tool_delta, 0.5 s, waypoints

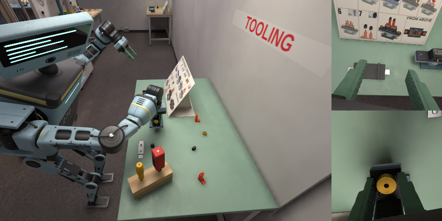R -49 659 648, 1 100 0, -98 0 -20, 32. L -209 404 993, 65 76 -5, -8 0 -100, 58. Base. Camera 1590, 1 66 75, 100 -1 0

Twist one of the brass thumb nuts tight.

R501500501499500379500 L500501500500500500500 B501500500
